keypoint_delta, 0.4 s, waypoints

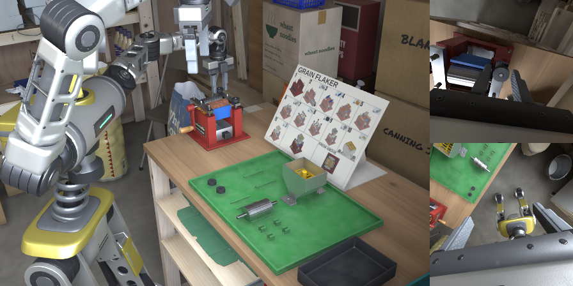R -50 311 968, 0 100 0, -18 0 -98, 110. L -14 657 1661, 0 100 0, 86 0 51, 37. Base. Camera 817, -2 48 88, 100 5 0

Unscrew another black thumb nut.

L500500499502500448498500556
